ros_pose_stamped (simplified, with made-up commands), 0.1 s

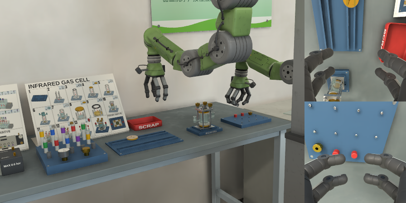R 519 -197 83, 14 2 -99, -12 99 0, 27, tips 19 -22 131, 18 22 131, -18 21 131, -18 -21 130. L 561 232 180, 0 0 -100, 100 -1 0, 74, tips 19 45 146, 18 -45 147, -18 -45 146, -18 45 146. Base. Camera -702 881 467, 87 -44 -21, -46 -89 -5
right_pose: {position: {x: 0.5193, y: -0.1974, z: 0.0825}, orientation: {x: -0.060, y: 0.996, z: 0.006, w: 0.069}}
right_gripper: {position: 0.0273}
right_thumb: {thumb_x: 0.0185, thumb_y: -0.0218, thumb_z: 0.1312}
right_index: {index_x: 0.0184, index_y: 0.0215, index_z: 0.1309}
right_middle: {middle_x: -0.0184, middle_y: 0.0211, middle_z: 0.1307}
right_ring: {ring_x: -0.0184, ring_y: -0.0208, ring_z: 0.1302}
left_pose: {position: {x: 0.5615, y: 0.2316, z: 0.1797}, orientation: {x: 0.709, y: 0.705, z: 0.002, w: 0.002}}
left_gripper: {position: 0.0738}
left_thumb: {thumb_x: 0.0189, thumb_y: 0.0450, thumb_z: 0.1463}
left_index: {index_x: 0.0184, index_y: -0.0448, index_z: 0.1465}
left_middle: {middle_x: -0.0184, middle_y: -0.0449, middle_z: 0.1465}
left_ring: {ring_x: -0.0184, ring_y: 0.0451, ring_z: 0.1461}
base: {forward: 0.0000, left: 0.0000, turn_left: 0.000}

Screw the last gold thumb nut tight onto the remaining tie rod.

right_pose: {position: {x: 0.5241, y: -0.2316, z: 0.0647}, orientation: {x: -0.270, y: 0.960, z: 0.019, w: 0.068}}
right_gripper: {position: 0.0272}
right_thumb: {thumb_x: 0.0185, thumb_y: -0.0224, thumb_z: 0.1312}
right_index: {index_x: 0.0184, index_y: 0.0217, index_z: 0.1310}
right_middle: {middle_x: -0.0184, middle_y: 0.0214, middle_z: 0.1308}
right_ring: {ring_x: -0.0184, ring_y: -0.0209, ring_z: 0.1301}
left_pose: {position: {x: 0.5616, y: 0.2317, z: 0.1795}, orientation: {x: 0.709, y: 0.705, z: 0.002, w: 0.001}}
left_gripper: {position: 0.0740}
left_thumb: {thumb_x: 0.0189, thumb_y: 0.0451, thumb_z: 0.1463}
left_index: {index_x: 0.0184, index_y: -0.0452, index_z: 0.1465}
left_middle: {middle_x: -0.0184, middle_y: -0.0453, middle_z: 0.1465}
left_ring: {ring_x: -0.0184, ring_y: 0.0457, ring_z: 0.1461}
base: {forward: -0.0002, left: 0.0000, turn_left: 0.000}
